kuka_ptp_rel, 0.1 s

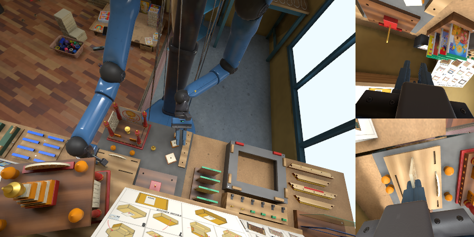R joints 5 35 48 0 -83 85, 625 -262 915, 0 0 -100, -100 1 0, 4. L joints -39 -19 108 -55 -59 -110, 451 118 986, 84 22 -50, -26 97 0, 21. Torso joints 828. Base. Camera 764 65 1822, -47 1 -89, -22 97 13

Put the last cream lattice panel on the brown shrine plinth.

R: PTP_REL {A1 0.00, A2 -0.37, A3 1.59, A4 0.00, A5 -1.21, A6 0.01}
R: GRIP(0.2)
L: GRIP(20.3)
